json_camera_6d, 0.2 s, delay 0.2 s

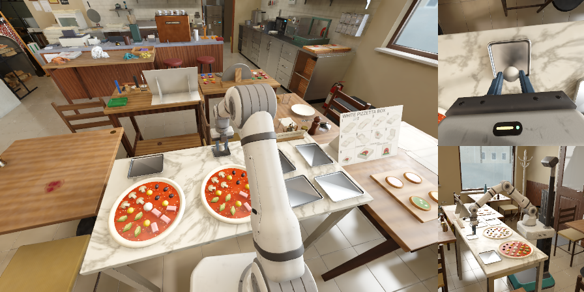R 15 8 911, 0 73 68, 97 -16 16, 35. Base. Camera 1535, 0 -74 -67
{"arm": {"position": [0.015, 0.008, 0.911], "rotation": [-0.226, -0.661, 0.715, 0.974, -0.156, 0.164], "gripper": 0.035}, "base": [0.000, 0.000, 0.000]}

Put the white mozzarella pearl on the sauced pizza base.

{"arm": {"position": [0.034, 0.052, 0.832], "rotation": [-0.226, -0.660, 0.716, 0.974, -0.155, 0.164], "gripper": 0.035}, "base": [0.000, 0.000, 0.000]}
